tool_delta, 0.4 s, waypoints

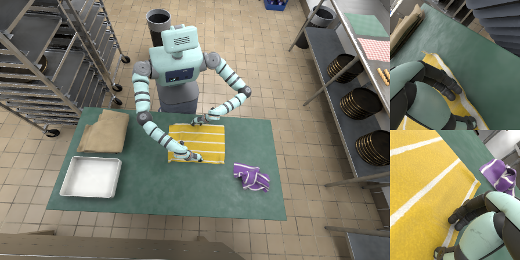R 79 1134 322, 1 100 0, 100 -1 -5, 36, tips 12 15 104, 18 63 105, 3 62 105. L 90 1134 585, 0 100 0, 100 0 -4, 35, tips 13 -15 105, 18 -63 105, 3 -63 105. Base. Camera 1147, 6 90 43, 100 -7 0

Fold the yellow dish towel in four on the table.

R500507503499500500489t500505500i500492500m500494500 L499494502501499501487t500494500i500507500m500507500 B500499500
